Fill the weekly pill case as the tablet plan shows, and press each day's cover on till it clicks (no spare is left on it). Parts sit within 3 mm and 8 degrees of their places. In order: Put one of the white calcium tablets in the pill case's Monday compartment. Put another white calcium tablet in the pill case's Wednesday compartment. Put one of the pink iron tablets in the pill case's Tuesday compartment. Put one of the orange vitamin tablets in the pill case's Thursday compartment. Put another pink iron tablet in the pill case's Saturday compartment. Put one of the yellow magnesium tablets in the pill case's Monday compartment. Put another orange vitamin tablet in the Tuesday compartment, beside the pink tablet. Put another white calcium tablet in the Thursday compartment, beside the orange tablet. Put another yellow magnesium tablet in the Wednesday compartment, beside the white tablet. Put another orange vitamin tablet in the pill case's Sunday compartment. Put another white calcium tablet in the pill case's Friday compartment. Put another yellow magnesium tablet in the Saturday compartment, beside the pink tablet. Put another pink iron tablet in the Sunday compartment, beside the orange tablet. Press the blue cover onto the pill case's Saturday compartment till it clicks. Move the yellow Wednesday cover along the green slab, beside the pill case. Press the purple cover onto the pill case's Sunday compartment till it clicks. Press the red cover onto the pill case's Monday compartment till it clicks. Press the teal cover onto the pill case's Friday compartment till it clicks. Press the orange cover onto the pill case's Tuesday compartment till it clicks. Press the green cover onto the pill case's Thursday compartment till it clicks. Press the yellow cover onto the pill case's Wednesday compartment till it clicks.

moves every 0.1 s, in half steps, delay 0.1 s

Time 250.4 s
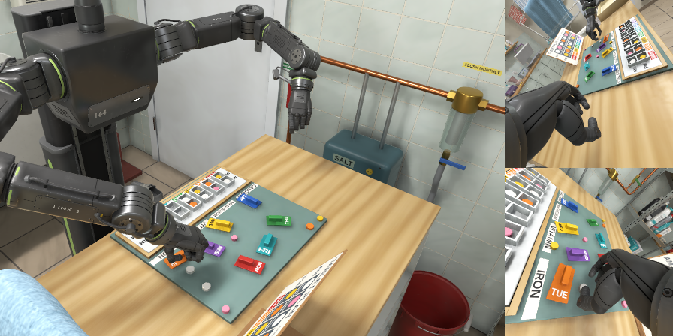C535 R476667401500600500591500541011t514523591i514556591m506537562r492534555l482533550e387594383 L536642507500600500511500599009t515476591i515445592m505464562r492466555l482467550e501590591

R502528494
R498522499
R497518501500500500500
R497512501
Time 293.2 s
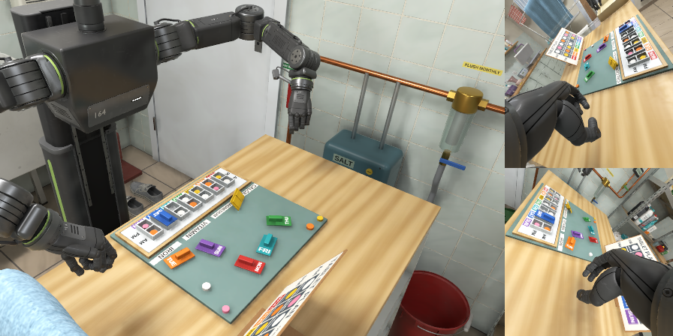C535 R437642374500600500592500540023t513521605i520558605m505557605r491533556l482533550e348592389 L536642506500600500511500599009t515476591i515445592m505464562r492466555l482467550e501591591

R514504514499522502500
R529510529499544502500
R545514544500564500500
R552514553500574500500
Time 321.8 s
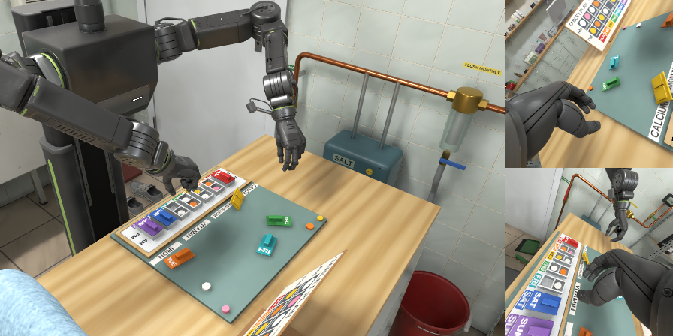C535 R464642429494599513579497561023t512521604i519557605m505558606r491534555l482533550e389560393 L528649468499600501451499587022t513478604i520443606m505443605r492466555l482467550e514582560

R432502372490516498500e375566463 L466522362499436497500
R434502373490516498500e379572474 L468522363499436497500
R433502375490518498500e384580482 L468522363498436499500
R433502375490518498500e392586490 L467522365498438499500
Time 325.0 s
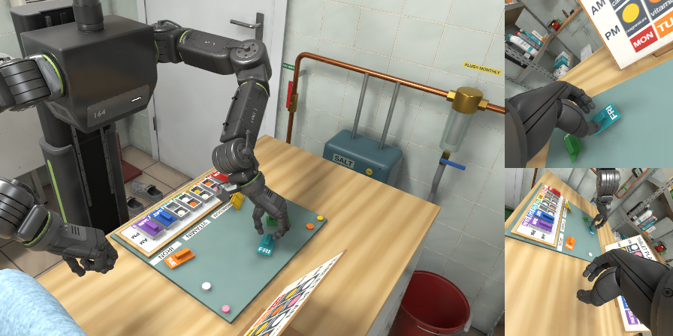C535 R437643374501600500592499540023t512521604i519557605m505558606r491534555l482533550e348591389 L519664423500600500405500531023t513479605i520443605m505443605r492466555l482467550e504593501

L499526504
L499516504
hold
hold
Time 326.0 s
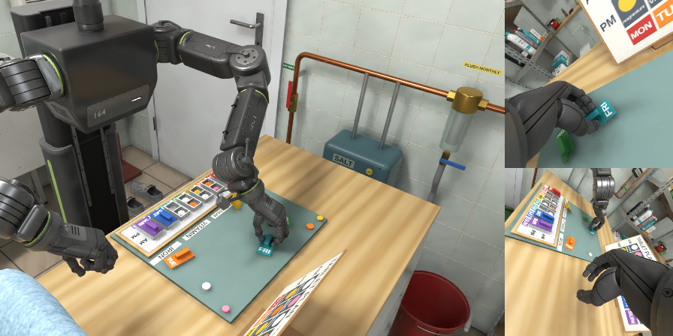C535 R437643374501600500592499540023t512521604i519557605m505558606r491534555l482533550e348591389 L519668423500600500405500531015t513474605i520446605m505447605r492466555l482467550e503596501

Lt500495500i500505500m500505500
Lt500497500i500505500m500505500
Lt500496499i500502500m500502499
L499500504t501489496i499504498m500505497r500500498l500500499
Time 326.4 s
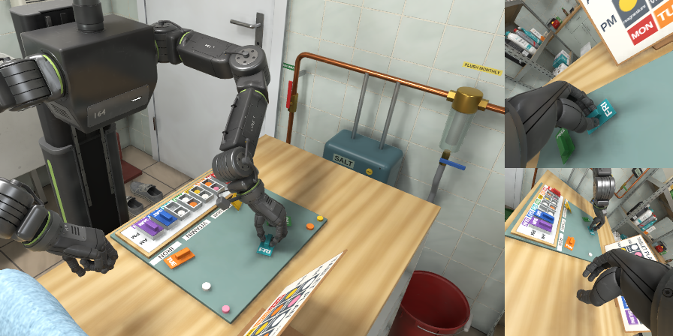C535 R437643374501600500592499540023t512521604i519557605m505558606r491534555l482533550e348591389 L519668423500600500405500530009t513472605i520450606m505450606r492466555l482467550e503596501

Lt502482493i498507497m500507496l500500498
L499496504t502481493i498508497m500508496r500500497
L501472503i499509497m499509496l501500498
L496446505500504500500r500500498l501500498
L479432511498522499500r500500498e514452525
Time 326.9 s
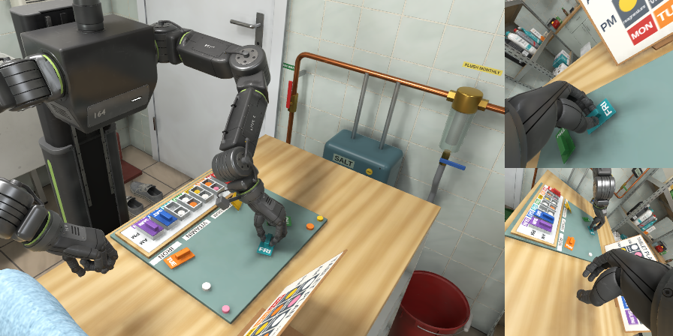C535 R437643374501600500592499540023t512521604i519557605m505558606r491534555l482533550e348591389 L519666423500600500405500530007t513470604i520450605m505450605r492466552l483467548e504594501

L455434521500544500500r500500498l500500498
L437454529500564500500
L422472534499576502500r499500498l500500498
L417488536499582502500e526476560
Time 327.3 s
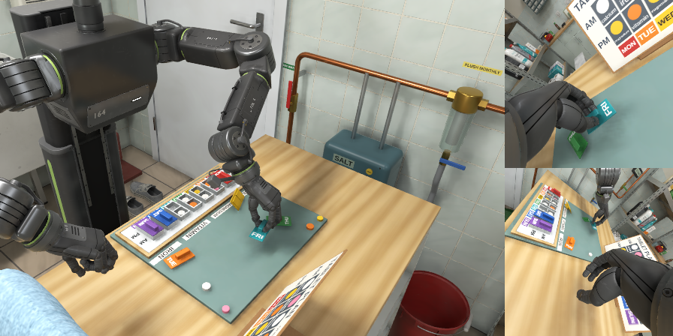C535 R437643374501600500592499540023t512521604i519557605m505558606r491534555l482533550e348591389 L512657425501600500415501552007t513470605i520450605m505450605r492466550l482467545e508586510

L414494537499584502500r500500498l500499498
L413498536500586500500
L413500536500586500500
L413500536499586502500r500499499l500499499
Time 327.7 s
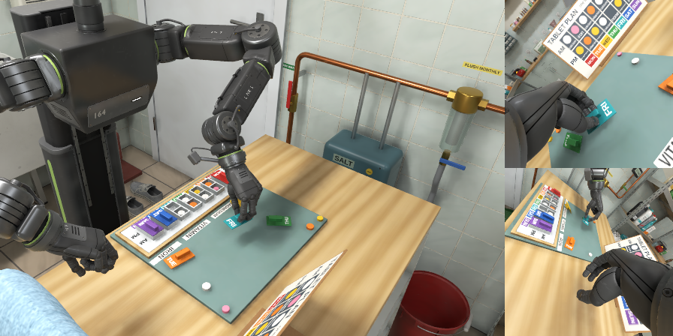C535 R437643374501600500592499540023t512521604i519557605m505558606r491534555l482533550e348591389 L498656431501600500448501585007t513470605i520450605m505450605r492466548l482466543e511584518

L413500536501584503500e508484529
L412498538501584503500e502476518
L413498536500584500500e495466507
L413500536499586502500r499499499e492466499
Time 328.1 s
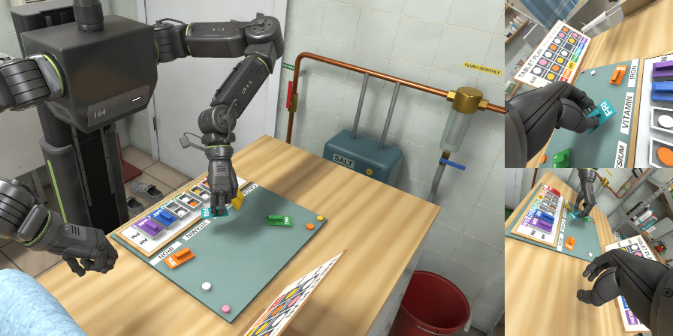C535 R437643374501600500592499540023t512521604i519557605m505558606r491534555l482533550e348591389 L484656436500600500492500600007t513470605i520450605m505450605r492465547l482465543e512581522

L413502536499586502500e487464489
L415506535499584502500e488476482
L420514535499580502500
L438528527499564502500
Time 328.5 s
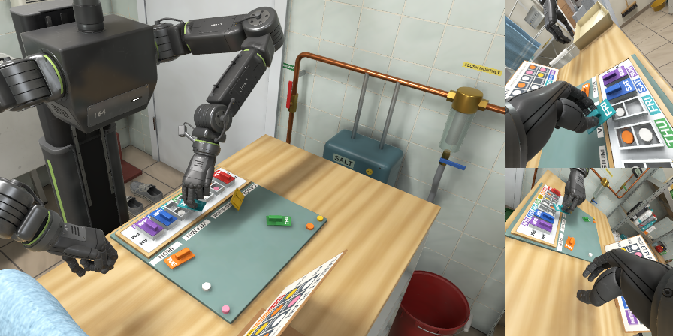C535 R437643374501600500592499540023t512521604i519557605m505558606r491534555l482533550e348591389 L470657442500600500538500592007t513470605i520450605m505450605r491464547l482465543e510576520

L456536519499544502500
L477532510
hold
hold
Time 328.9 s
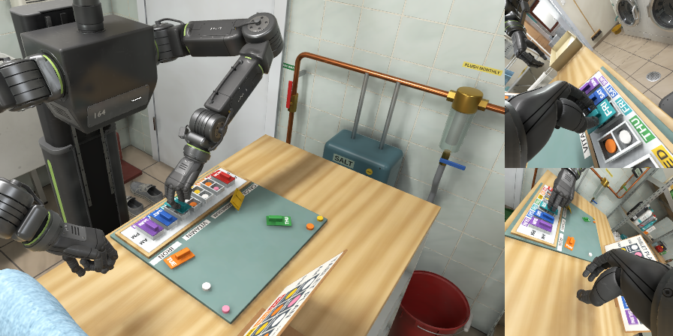C535 R437643374501600500592499540023t512521604i519557605m505558606r491534555l482533550e348591389 L464662444500600500559500580007t513470605i520450605m505450605r491464547l482465543e511581518

R499498504
hold
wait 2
L499500504497504501500
L498502506i498510496r500499500
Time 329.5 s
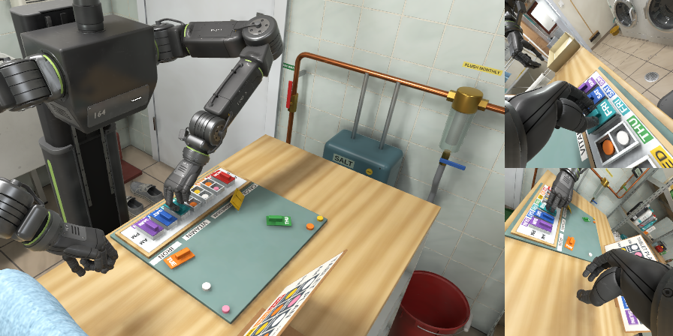C535 R437643374501600500592499540023t512521604i519557605m505558606r491534555l482533550e348591389 L463662444500600500560500580007t513470605i520450605m505450605r491464547l482465543e511582518

L500506506497504501500
L500508504
hold
L499504504
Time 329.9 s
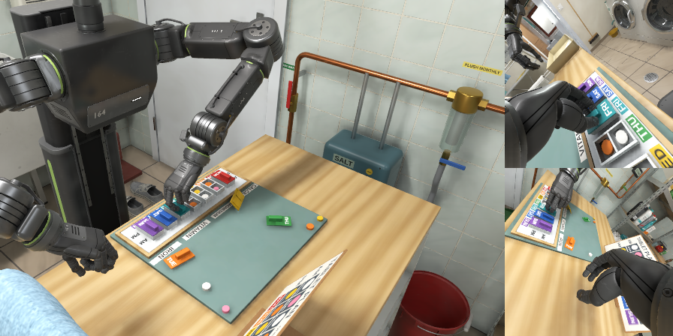C535 R437643374501600500592499540023t512521604i519557605m505558606r491534555l482533550e348591389 L463663445499600499561501579007t513470605i520451605m505451605r491464547l482465543e511583519

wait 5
Lt501491497i499505498m500505498
Lt501500500i500501500m500501500
Lt500501500i500499500m500499500
Lt500502500i500498500m500498500
Lt500502500i500498500m500498500
Lt500503500i500497500m500497500
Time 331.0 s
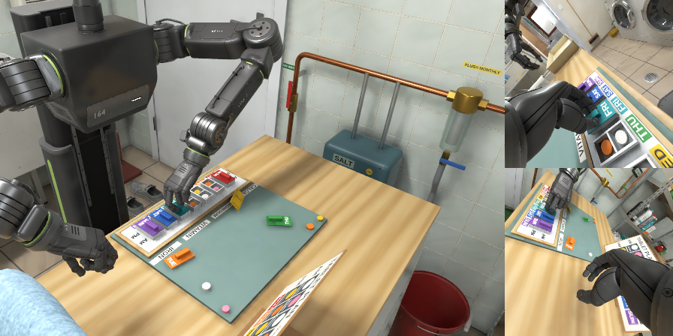C535 R437643374501600500592499540023t512521604i519557605m505558606r491534555l482533550e348591389 L463663445499600499562501579011t513472604i521448605m505448605r491464547l482465543e511583519

Lt500503500i500498500
Lt500504501i500499500
L499504502i500501500m500498500
L499508502t500504501
L499514504
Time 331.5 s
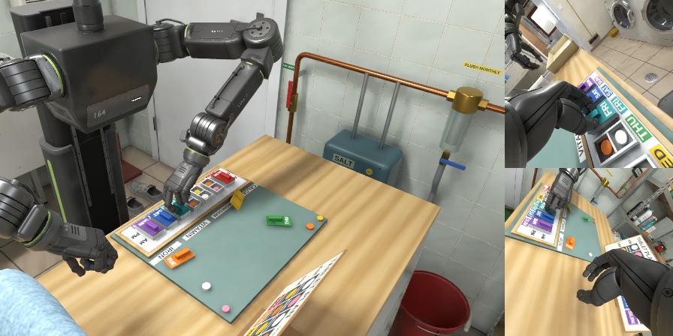C535 R437643374501600500592499540023t512521604i519557605m505558606r491534555l482533550e348591389 L463663445499600499562501579014t513473604i520447605m505446605r491464547l482465543e511583519

L500520504t500504500m500501500
L500524504e500514494
L500526504e500512494
L500526504t501504501e500512494
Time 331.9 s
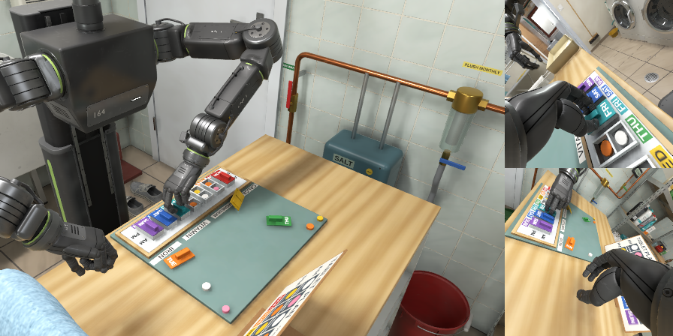C535 R437643375501600500592499540023t512521604i519557605m505558606r491534555l482533550e348591389 L463664444499600498561502579014t512474603i520448605m505446605r491464547l482465543e511584518

L502526505t501501501i499500500m500501500r500503509l501502507e497512490
L502520505t501494499i499503499m500504499r500502507l501502506e500510496
L502508505t502487496i499507498m500507497r500501503l500501503e500504500
L502502505t502485496i499508498m500507497r500500498l500500498e501502503
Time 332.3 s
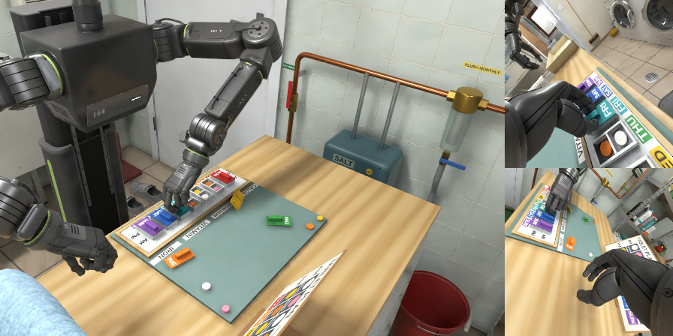C535 R437643375501600500592499540023t512521604i519557605m505558606r491534555l482533550e348591389 L463664445499600499562502579011t512472603i520448605m505450604r491466553l482467548e511583518

Lm500505498r500500498e501500503
L500500504i499507498m500505498r500500498l501499498
Lt501491498i499506499m500504499r500500498l501499498
Lt501495499i499504499m500503499
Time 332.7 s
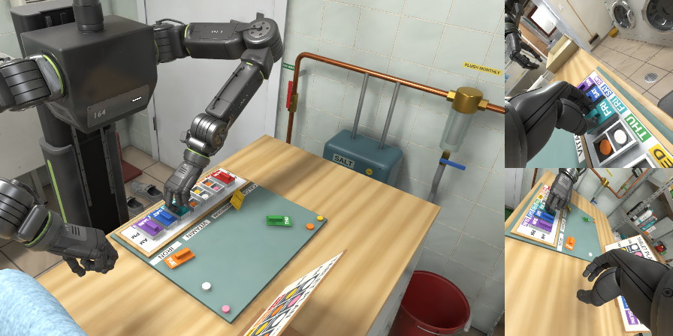C535 R437643374501600500592499540023t512521604i519557605m505558606r491534555l482533550e348591389 L463664445499600499562502579008t513470603i520450605m505450604r492466550l482466545e511583518

Lt500498499i500503499m500502499r500499498l500500498
Lt500499500i500501500m500501500l500500499
Lt500499500i500501500r500500501l500500501
L501498503500498500500t500499500i500499500m500499500
L501482496500490500500t500501500i500499500
L503464486500480500500t500502500i500498500m500498500
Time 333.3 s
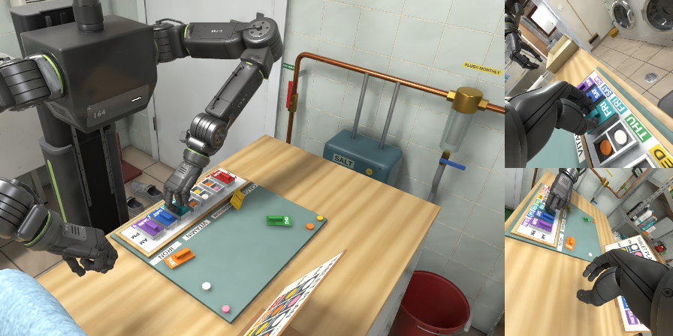C535 R437643374501600500592499540023t512521604i519557605m505558606r491534555l482533550e348591389 L463664445499600499561501579010t513471604i520449605m505448605r492466550l482466545e511582518

L504458467500460500500t500503500i500498500m500498500
L506466451500440500500t500503500i500496500m500497500
L508478436500426500500t500504500i500496500m500497500r500500502l500501502
L512488427500420500500m500497500r500500503
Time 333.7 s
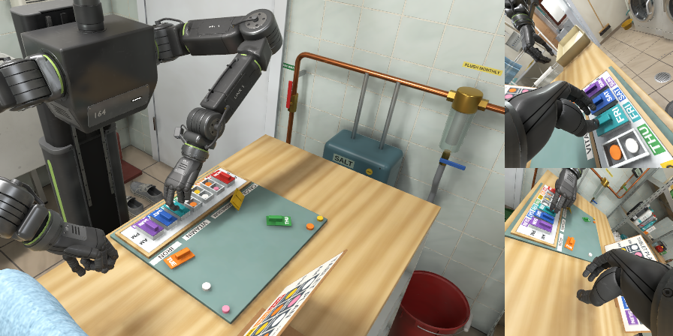C535 R437643374501600500592499540023t512521604i519557605m505558606r491534555l482533550e348591389 L464658439500600500541500591016t512475604i520446605m505446605r492466550l482466545e508577514

L515494424498416499500t500503500l501501502
L515496424498416499500t500502501i500499500l501501502e477540439
L512498425498416499500r500500502l500500501e467532431
L512498425498416499500l500500501e457524425
